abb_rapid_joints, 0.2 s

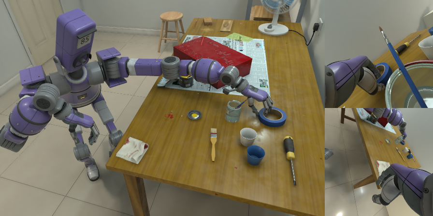R joints 130 26 -45 94 89 -107 -20, 562 -71 102, 11 -22 -97, 13 97 -20, 31, tips 15 24 124, 21 70 126, 4 70 125, -12 70 122. L joints 142 55 -94 25 88 -36 5, 726 672 22, 32 17 -93, -78 -52 -36, 14, tips 16 -32 124, 20 -61 125, 4 -60 125, -12 -69 121. Torso joints 115. Camera 1293 -64 767, -71 32 -63, 45 89 -6
T_ROB_R: MoveAbsJ [130.1,26.0,-45.3,93.7,89.2,-106.7,-20.0], vmax, fine, tool0;
T_ROB_R: g_MoveTo 31.5;
T_ROB_R: Set_thumb [15.1,23.7,124.3];
T_ROB_R: Set_index [21.0,70.3,125.7];
T_ROB_R: Set_middle [4.0,70.1,125.1];
T_ROB_R: Set_ring [-12.3,70.3,121.6];
T_ROB_L: MoveAbsJ [141.7,54.6,-94.4,24.8,88.2,-36.2,5.2], vmax, fine, tool0;
T_ROB_L: g_MoveTo 13.9;
T_ROB_L: Set_thumb [16.2,-31.6,124.2];
T_ROB_L: Set_index [19.9,-61.3,125.3];
T_ROB_L: Set_middle [4.2,-59.8,125.0];
T_ROB_L: Set_ring [-12.5,-68.8,121.4];
Set_torso [114.9];

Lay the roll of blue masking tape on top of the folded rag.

T_ROB_R: MoveAbsJ [130.1,26.1,-45.2,93.8,89.2,-106.7,-20.0], vmax, fine, tool0;
T_ROB_R: g_MoveTo 31.6;
T_ROB_R: Set_thumb [15.1,23.8,124.3];
T_ROB_R: Set_index [20.9,70.5,125.7];
T_ROB_R: Set_middle [3.7,70.8,125.2];
T_ROB_R: Set_ring [-12.8,71.1,121.9];
T_ROB_L: MoveAbsJ [142.8,54.7,-94.5,25.1,87.5,-37.0,5.4], vmax, fine, tool0;
T_ROB_L: g_MoveTo 0.3;
T_ROB_L: Set_thumb [18.0,-57.8,114.1];
T_ROB_L: Set_index [19.8,-46.0,119.3];
T_ROB_L: Set_middle [4.5,-51.8,121.5];
T_ROB_L: Set_ring [-12.4,-66.2,120.5];
